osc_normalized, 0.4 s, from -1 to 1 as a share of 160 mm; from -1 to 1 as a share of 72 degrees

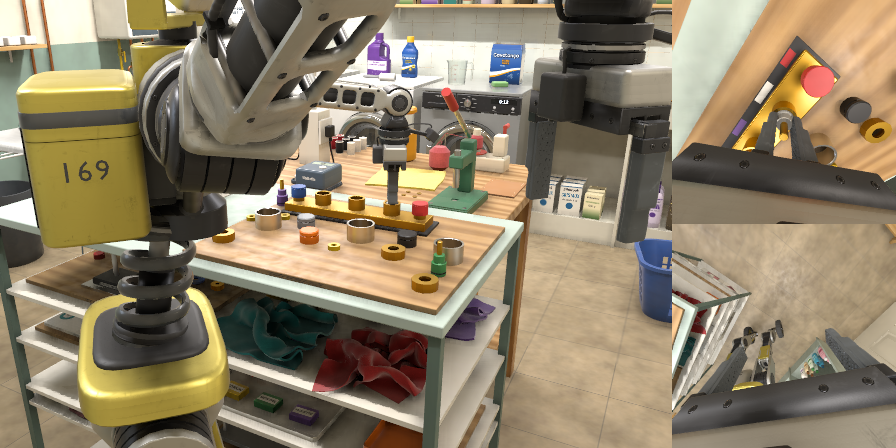R 342 -317 314, 0 0 -100, 0 -100 0, 110. L 509 448 78, 0 0 -100, -35 -94 0, 20. Base. Camera -26 -730 482, 31 89 -34, 95 -33 0

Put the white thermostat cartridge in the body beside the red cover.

[0.000, 0.000, 0.000, 0.000, 0.000, 0.000, -1.00, 0.001, 0.001, -0.008, -0.006, 0.001, 0.000, 0.30, 0.000, 0.000, 0.000]
